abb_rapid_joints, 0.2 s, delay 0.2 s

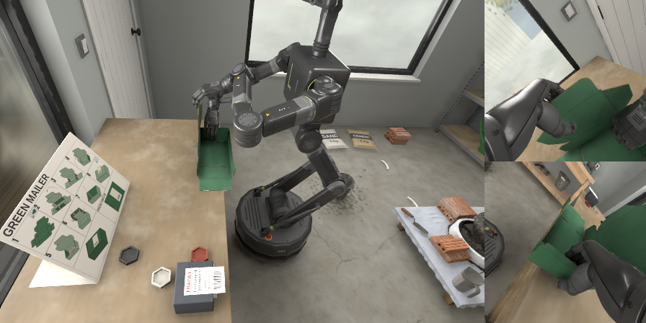R joints 42 37 -57 98 78 -60 -50, 421 -74 830, 11 6 -99, 0 100 6, 32, tips 15 26 124, 21 74 125, 4 72 125, -12 70 122, -27 72 109. L joints 79 24 -77 121 30 -99 81, 464 16 1056, 28 -2 -96, -96 6 -28, 52, tips 15 -13 124, 21 -80 125, 4 -80 125, -12 -81 122, -27 -83 109. Torso joints 333. Base. Camera 448 1030 1624, -13 -74 -66, -99 10 9
T_ROB_R: MoveAbsJ [41.7,36.8,-57.0,97.8,77.6,-60.0,-49.5], vmax, fine, tool0;
T_ROB_R: g_MoveTo 32.2;
T_ROB_R: Set_thumb [15.1,25.6,123.9];
T_ROB_R: Set_index [20.9,73.6,125.1];
T_ROB_R: Set_middle [4.4,72.1,125.0];
T_ROB_R: Set_ring [-12.4,70.0,121.6];
T_ROB_R: Set_little [-27.3,71.7,109.3];
T_ROB_L: MoveAbsJ [78.9,23.9,-77.4,120.9,30.4,-98.5,81.1], vmax, fine, tool0;
T_ROB_L: g_MoveTo 52.0;
T_ROB_L: Set_thumb [15.3,-13.3,124.0];
T_ROB_L: Set_index [21.1,-80.3,125.1];
T_ROB_L: Set_middle [3.5,-80.1,125.0];
T_ROB_L: Set_ring [-12.4,-81.2,121.7];
T_ROB_L: Set_little [-27.2,-83.1,109.3];
Set_torso [332.5];
Set_base [0.0,0.0,0.0];

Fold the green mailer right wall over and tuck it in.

T_ROB_R: MoveAbsJ [41.7,36.8,-57.2,97.6,77.4,-60.2,-49.5], vmax, fine, tool0;
T_ROB_R: g_MoveTo 11.6;
T_ROB_R: Set_thumb [16.1,32.7,122.3];
T_ROB_R: Set_index [20.9,67.7,124.1];
T_ROB_R: Set_middle [4.4,68.1,125.0];
T_ROB_R: Set_ring [-12.4,67.9,121.7];
T_ROB_R: Set_little [-27.2,68.7,109.3];
T_ROB_L: g_MoveTo 51.8;
T_ROB_L: Set_thumb [15.3,-13.2,124.0];
T_ROB_L: Set_index [21.0,-80.2,125.1];
T_ROB_L: Set_ring [-12.4,-81.1,121.6];
T_ROB_L: Set_little [-28.0,-83.4,109.3];
